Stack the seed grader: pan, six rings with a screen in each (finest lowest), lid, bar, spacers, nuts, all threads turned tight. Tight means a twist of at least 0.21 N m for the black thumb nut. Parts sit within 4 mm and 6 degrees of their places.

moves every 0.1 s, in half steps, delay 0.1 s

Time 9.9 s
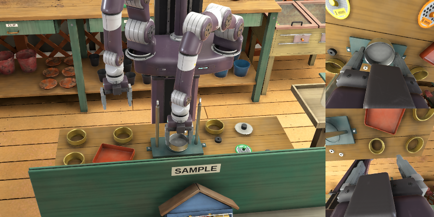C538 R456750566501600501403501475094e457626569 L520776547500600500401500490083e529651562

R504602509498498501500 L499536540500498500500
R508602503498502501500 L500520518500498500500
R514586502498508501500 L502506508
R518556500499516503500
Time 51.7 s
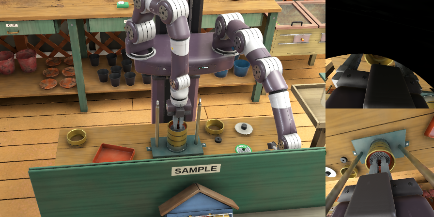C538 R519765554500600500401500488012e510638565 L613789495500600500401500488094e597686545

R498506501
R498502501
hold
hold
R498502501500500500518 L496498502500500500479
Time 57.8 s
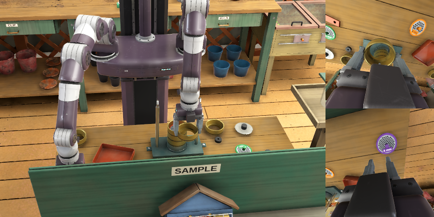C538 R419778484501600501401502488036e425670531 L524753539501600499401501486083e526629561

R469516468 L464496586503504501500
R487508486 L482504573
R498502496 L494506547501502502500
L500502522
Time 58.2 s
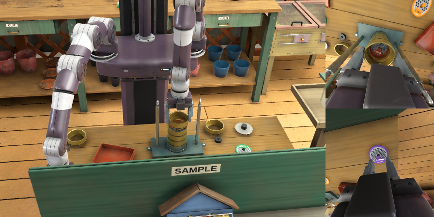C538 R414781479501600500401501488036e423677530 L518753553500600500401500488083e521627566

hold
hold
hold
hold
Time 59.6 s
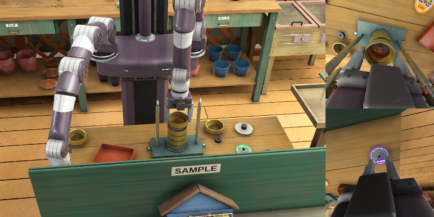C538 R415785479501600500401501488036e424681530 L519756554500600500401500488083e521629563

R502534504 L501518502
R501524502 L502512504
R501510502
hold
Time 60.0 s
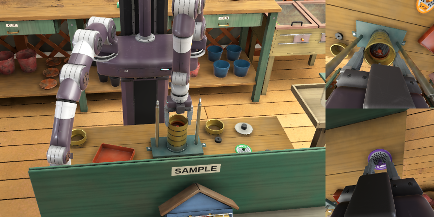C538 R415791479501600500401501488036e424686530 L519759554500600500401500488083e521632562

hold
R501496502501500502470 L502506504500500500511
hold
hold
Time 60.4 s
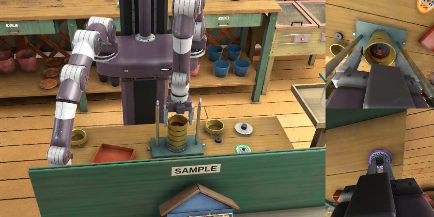C538 R415791479500600501401500488012e424687530 L519760554500600501401500488094e520633561

R502498504
R502496504 L501494502
R502482504 L501482502e506486517
R503466501 L502466499
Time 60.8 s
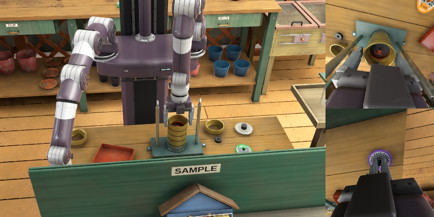C538 R415790479500600501401500488012e424685530 L519758554500600500401500488094e521631563

R507446505 L503448492500504500500
R517432512 L505436482500508500500
R538436524500500500500 L517444470500514500500
R561448535 L535462461500518500500
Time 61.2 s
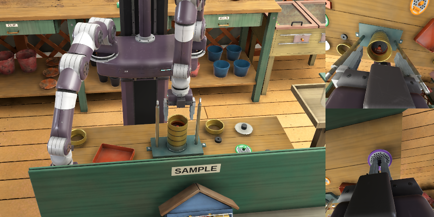C538 R419778481500600500401500488012e426671531 L520747550500600500400500494094e524622570

R579460544 L561482462500518500500
R585468548 L583496469500516500500
R588474549 L597508475499514498500
R583478549501500497500 L600518483499512498500
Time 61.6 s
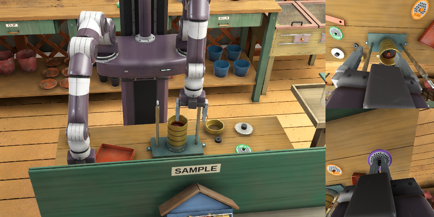C538 R436771491500600500401500488012e436658534 L535745542499600500400499506094e535623568

R566484539 L601528489499508498500
R542490527 L597540493
R519496513 L578560496501492497500
L561578497501482497500
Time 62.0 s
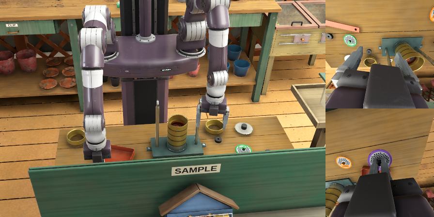C538 R445769496500600500401500488012e442654537 L554754540499600501400499508094e548630562

L544588499498476496500
L534586501498476496500
L521568503499480498500
L512544503497486499500
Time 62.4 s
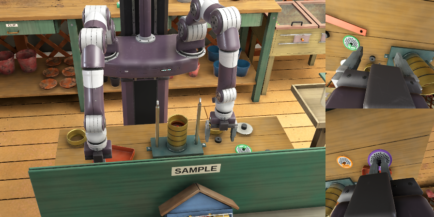C538 R445769496501600500401501488012e442654537 L562771540500600501400500492094e556645555

L504522503497492499500
hold
hold
hold
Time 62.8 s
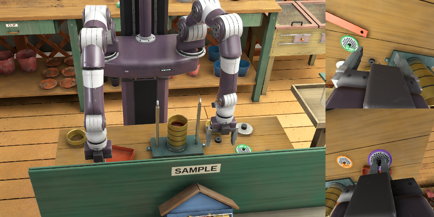C538 R445769496501600500401501488012e442654537 L563774540500600500401500488094e557648555

hold
R501498502 L501498502
hold
L500498500
hold
L498498501
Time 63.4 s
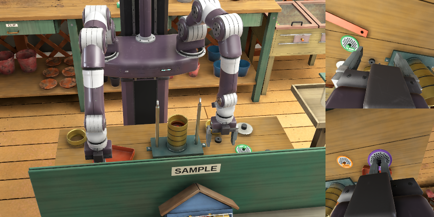C538 R445769496501600500401501488012e442654537 L563774540500600500401500488094e557648554

hold
hold
B497503500
B489511500
B479522500
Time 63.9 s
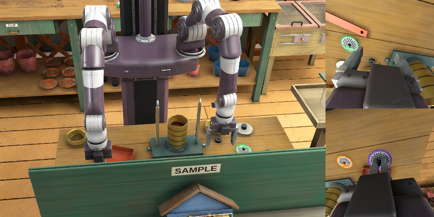C538 R446769497501600500401501488012e444654539 L563774540500600500401500488094e558648556

B469532500
B462539499
B460541499
B463538500
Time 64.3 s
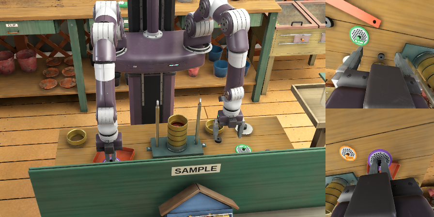C538 R458769513501600500401501488012e457653555 L576774556500600500401500489094e572648573

B469532500
B479522500
B490510500
hold
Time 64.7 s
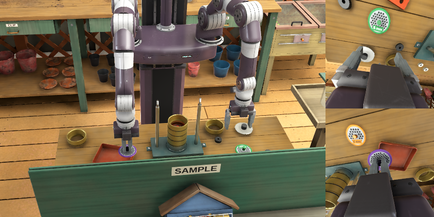C538 R470769526500600500401500488012e466654565 L587774569500600500401500489094e580648583

hold
hold
hold
hold
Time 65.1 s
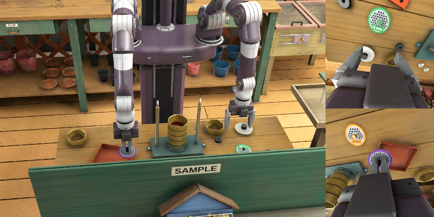C538 R468770524501600501401501488012e465654565 L586774568500600500401500489094e580648583

hold
hold
hold
hold
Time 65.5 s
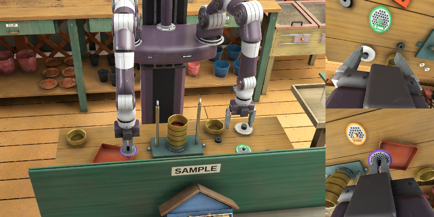C538 R469769525501600500401501488012e466654565 L586774568500600500401500489094e580648583

hold
R512484506500498500500 L491498509
R527468509500496500500 L477500518
R546448513500492500500 L458504529
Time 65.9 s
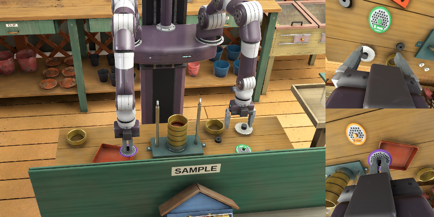C538 R470767525501600500401501487012e467651566 L585774569500600500401500489094e579648583

R564432518500488500500 L439506540
R577426521500488500500 L429510546
R585428524502492499500 L428514548
R590442525 L439518543
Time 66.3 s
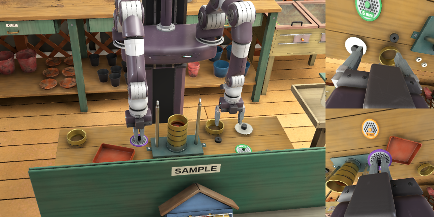C538 R484754529500600500402500480012e476640573 L572776577501600500401501489094e569649581

R597456531 L451520532
R600466541499504498500e530486517 L470516521e475518508
R599474552499508498500 L487510511
R588484567500510500500 L495502504
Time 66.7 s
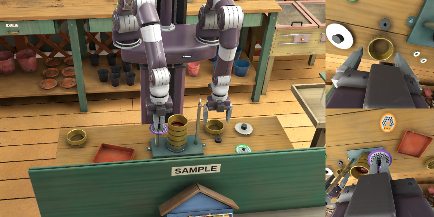C538 R504745536500600500402500481012e487635581 L564780583501600500401501488094e563652582

R573496578502510499500
R549514574
R527524560501504497500
R512520539501504497500
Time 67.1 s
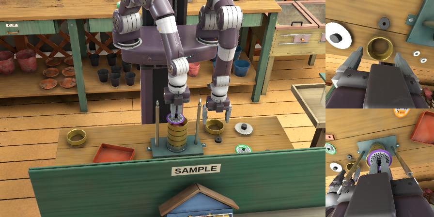C538 R517746551500600500401500487012e494633587 L563780583500600500401500489094e563652582

R503508516
hold
R499500503
hold
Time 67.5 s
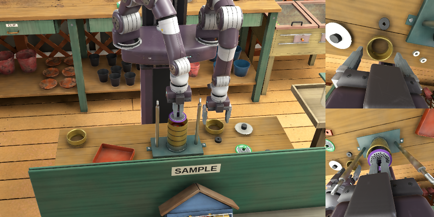C538 R518748554501600500401501488012e494633588 L563780583500600500401500489094e563652582

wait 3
R496498502
L497500504
R496500502
hold
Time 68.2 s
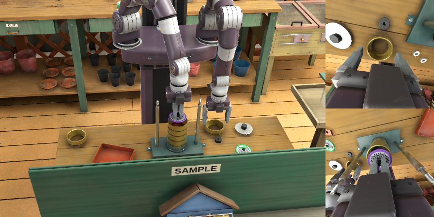C538 R518748554501600500401501488012e494633588 L563780583500600500401500489094e563653582

hold
hold
R503506501 L500508500
R505518502 L499520498
R504528500 L499528498
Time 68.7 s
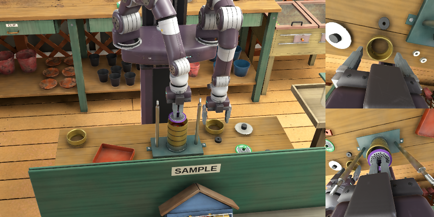C538 R519749554501600500401501488012e495635587 L563782583500600500401500489094e563655581

R501532502 L498528501
R500532500 L499524503
R499528503 L498518501
R499520503 L498510501
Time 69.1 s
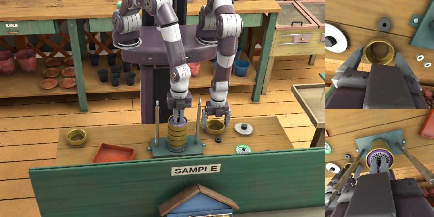C538 R519756554501600501401501488012e497640584 L563787583500600500401500489094e563660579

R499514503
R499508503
hold
R497500504500500500500
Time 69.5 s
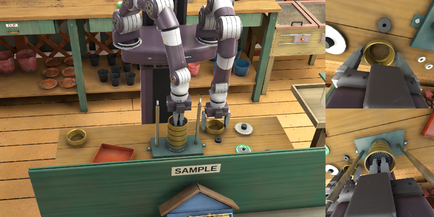C538 R519759554501600500401501488012e497641584 L563788583500600500401500489094e563661579

hold
hold
R498500501500500500518 L499498503500500500479
hold
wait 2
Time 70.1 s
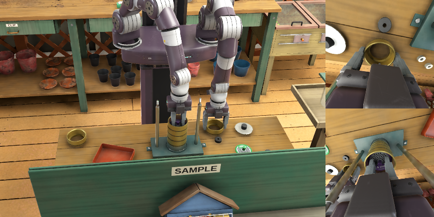C538 R519759554500600500401500488030e497641583 L563788583500600500401500489083e563661579

R499496503 L500496500
R499480503 L500480500
R498464505 L496460502
R496454520500502500500 L487434500
R490456540500504500540 L472414498
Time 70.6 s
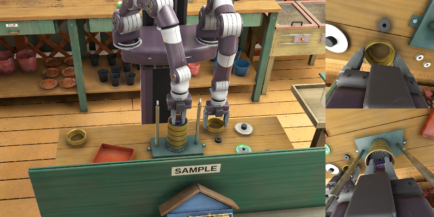C538 R519754554500600500401501488030e496636586 L563783583500600500401500489083e562653582

R478474560500504500540 L449408496
R459494571500504500540 L429414492501498502500
R433512568500502500524 L419422488
R412520558 L415424485
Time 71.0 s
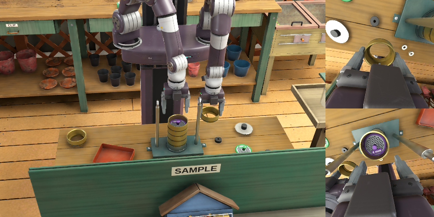C538 R513750567501600500400500491094e492630593 L552765581500600500401500488083e550636590

R399526544502498499500 L413426480
R395528535500496500500 L411430476
R390530529501496502500 L410438466
R389530523501496502500 L415448452
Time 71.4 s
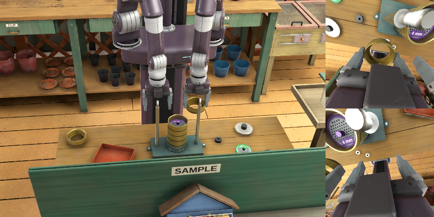C538 R492756575501600500401501489094e481631591 L534750576501600500401501488083e540626598

R388532516e425526492 L425464432e464496484
R390532511498498501500e417530502 L439480419e470512466
R388532503e416532496 L462498421e484512477
R386532495e414532488 L482508431e491530462
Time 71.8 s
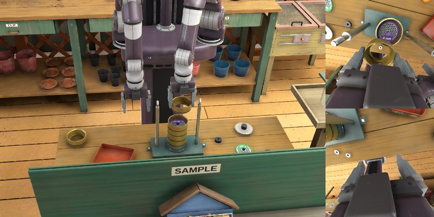C538 R469762578501600500401501487094e464637591 L520744562500600501401500488083e534628593

R389530487e415534481 L497508457e495520471
R388532481e418534477 L500504482e498508486
R389534476
R389532472500500504500 L501498502
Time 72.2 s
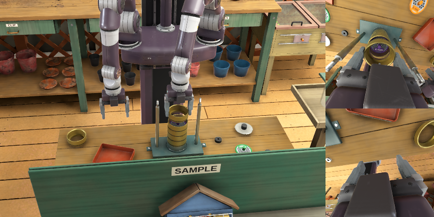C538 R446769574502600500401502487094e447644589 L518746553500600500401500488083e533630590

R390530471
R390530469
R392530470499502503500
R399528471
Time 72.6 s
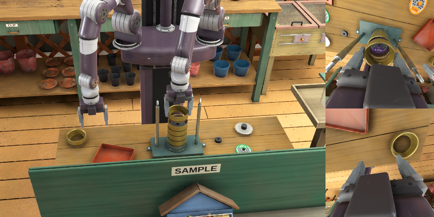C538 R423776567502600500401502487094e432653586 L518746553500600500401500488083e533630590

R420522477
R444514485
R472506493
L504498503
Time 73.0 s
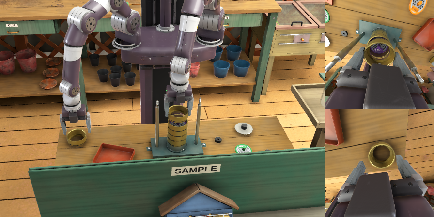C538 R409781562501600500401501488094e424659585 L518746553500600500401500488083e533630590

hold
R502496499
hold
hold
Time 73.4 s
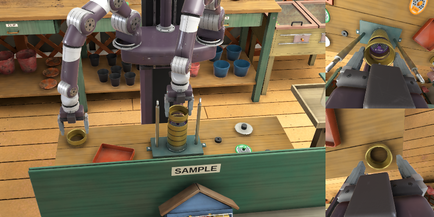C538 R408781562501600500401501488094e425659585 L518746553500600500401500488083e533630590

hold
R503498501 L504498503
hold
hold
hold
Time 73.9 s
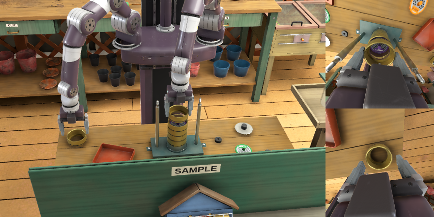C538 R409781562501600500401501488094e425659585 L518746553500600500401500488083e534630590

L502508504e494502487
L502516504
L501522502
L504522503
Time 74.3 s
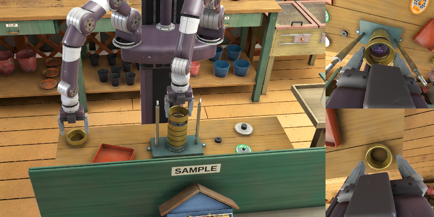C538 R408781562501600500401501488094e424659585 L519748554500600500401500488083e532632587

R503496501 L504516503
L502512504
hold
hold
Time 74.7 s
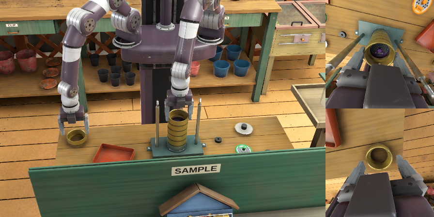C538 R409781562501600500401501488094e425659585 L519752554500600500401501488083e532634586

hold
L502504504498500501511
hold
L501502502
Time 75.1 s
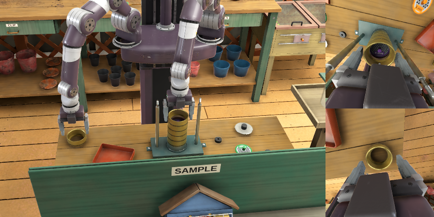C538 R409781562501600500401501488094e425659585 L519752554501600500401501488094e532634586

hold
L503488501
L504470503
L502454495500502500500
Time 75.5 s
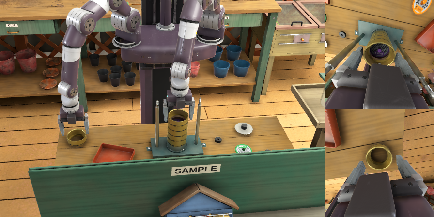C538 R409781562501600500401501488094e425659585 L519750554500600500401500488094e532632587

L503446483500506500500
L516454468500508500460
L536470456500508500460
L563490456502504499460
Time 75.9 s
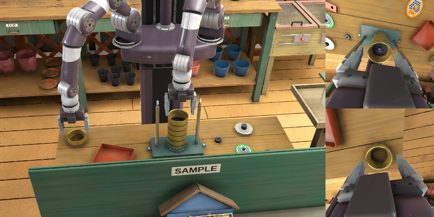C538 R409781562501600500401501488094e425659585 L522741547500600500400500493061e536628588

L588504466500500500475
L604516481500496500500
L610528494
L606538502499496498500
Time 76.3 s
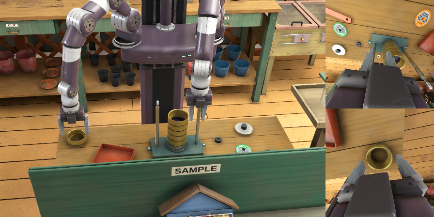C538 R409781562501600500401501488094e425659585 L542744542499600500400499492036e548631584

L602550509499496498500
L598558515
L596562516499498498500
L595566518
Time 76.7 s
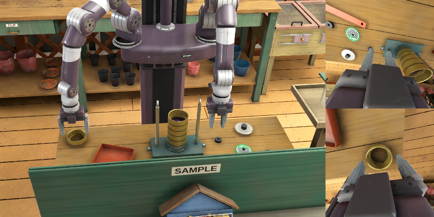C538 R409781562501600500401501488094e424659585 L562755544499600501401499490036e560638579

L594568519499498498500
L590568521
L591570523
L583566520
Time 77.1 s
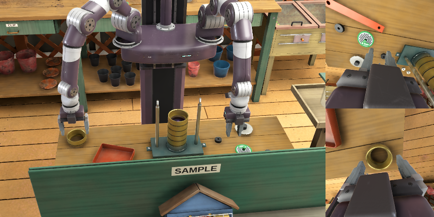C538 R409781562501600500401501488094e424659585 L581770547499600501401499489036e574649576

L571560519499498498500
L551544513
L529526508
L511508504
